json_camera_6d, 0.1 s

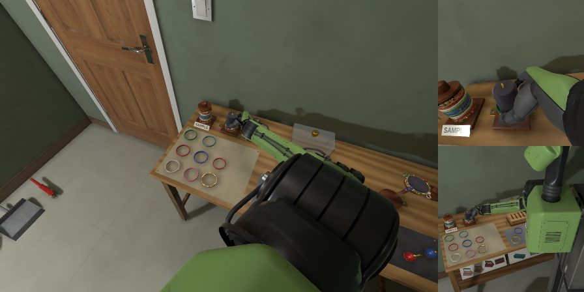R 68 -118 931, -57 10 81, 58 -66 49, 41, tips 16 8 125, 15 84 125, 7 44 69, -10 41 61. Base. Head -46 54. Camera 735, 0 -59 -80
{"arm": {"position": [0.068, -0.118, 0.931], "rotation": [-0.584, -0.747, -0.318, 0.577, -0.657, 0.486], "gripper": 0.041, "thumb": [0.016, 0.008, 0.125], "index": [0.015, 0.084, 0.125], "middle": [0.007, 0.044, 0.069], "ring": [-0.010, 0.041, 0.061]}, "base": [0.000, 0.000, 0.000], "head": [-0.809, 0.934]}

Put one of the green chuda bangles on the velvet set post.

{"arm": {"position": [0.068, -0.116, 0.934], "rotation": [-0.585, -0.747, -0.317, 0.576, -0.657, 0.486], "gripper": 0.026, "thumb": [0.016, 0.012, 0.125], "index": [0.015, 0.081, 0.125], "middle": [0.006, 0.044, 0.069], "ring": [-0.010, 0.041, 0.061]}, "base": [0.000, 0.000, 0.000], "head": [-0.807, 0.934]}
